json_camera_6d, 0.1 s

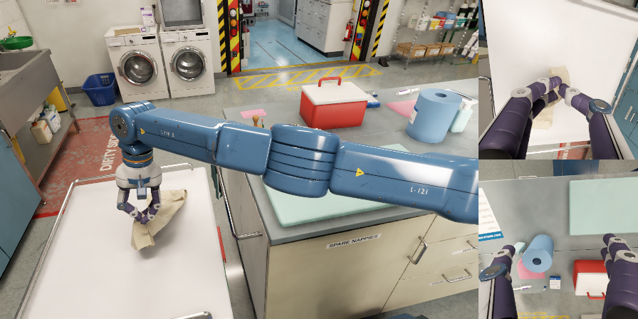R 748 -322 825, 3 80 59, -98 15 -15, 126, tips 0 -75 146, 12 74 147, -12 74 147. L -226 129 642, -12 86 50, -94 5 -33, 0, tips 0 7 144, 12 -3 147, -12 -5 147. Camera 676, -3 -80 -59
{"right": {"position": [0.748, -0.322, 0.825], "rotation": [0.208, 0.575, -0.791, -0.978, 0.147, -0.150], "gripper": 0.126, "thumb": [0.000, -0.075, 0.146], "index": [0.012, 0.074, 0.147], "middle": [-0.012, 0.074, 0.147]}, "left": {"position": [-0.226, 0.129, 0.642], "rotation": [0.307, 0.509, -0.804, -0.944, 0.055, -0.325], "gripper": 0.000, "thumb": [0.000, 0.007, 0.144], "index": [0.012, -0.003, 0.147], "middle": [-0.012, -0.005, 0.147]}}

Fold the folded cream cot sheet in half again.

{"right": {"position": [0.748, -0.322, 0.826], "rotation": [0.208, 0.576, -0.790, -0.978, 0.147, -0.151], "gripper": 0.126, "thumb": [0.000, -0.075, 0.146], "index": [0.012, 0.074, 0.147], "middle": [-0.012, 0.074, 0.147]}, "left": {"position": [-0.214, 0.160, 0.627], "rotation": [0.313, 0.439, -0.842, -0.949, 0.108, -0.297], "gripper": 0.000, "thumb": [0.000, -0.017, 0.130], "index": [0.012, 0.016, 0.136], "middle": [-0.012, 0.015, 0.136]}}
